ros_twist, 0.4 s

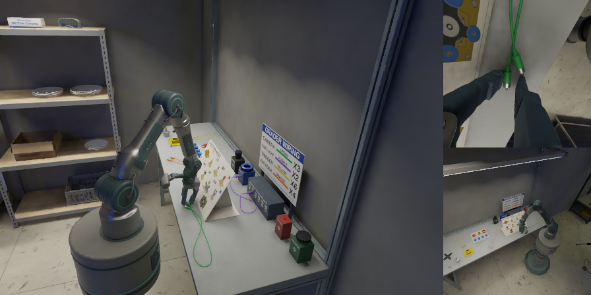R 253 353 19, -18 -1 -98, -92 -35 17, 26. Base. Camera 391 -910 957, 4 90 -43, 100 -3 3

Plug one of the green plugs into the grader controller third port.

twist: {linear: {x: 0.009, y: -0.021, z: -0.001}, angular: {x: 0.00, y: 0.00, z: 0.00}}
gripper: {position: 0.026}
cmd_vel: {linear: {x: 0.000, y: 0.000}, angular: {z: 0.000}}
